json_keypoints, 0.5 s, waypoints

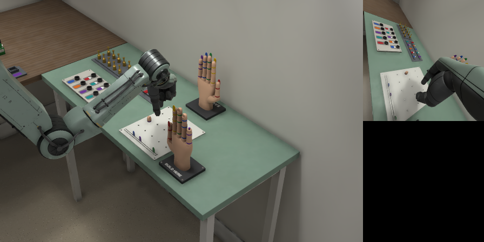R 622 151 140, -1 -1 -100, 57 82 -1, 14, tips 20 33 149, 20 79 150, 8 52 90, -13 49 80. Base. Camera 159 -1067 1066, 32 73 -60, 91 -41 0
{"arm": {"points": [622.5, 151.7, 259.6, 612.1, 136.5, 139.8, 631.7, 164.5, 139.4], "thumb": [19.6, 32.5, 148.7], "index": [20.3, 79.2, 150.2], "middle": [7.9, 52.4, 89.5], "ring": [-13.4, 48.6, 79.9]}, "base": [0.0, 0.0, 0.000]}

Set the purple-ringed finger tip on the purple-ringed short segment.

{"arm": {"points": [624.4, 233.6, 190.6, 623.8, 216.5, 70.7, 625.5, 250.2, 70.6], "thumb": [19.5, 32.6, 148.7], "index": [20.7, 78.7, 150.6], "middle": [7.9, 52.5, 89.6], "ring": [-13.4, 48.6, 80.4]}, "base": [0.2, 0.0, 0.000]}
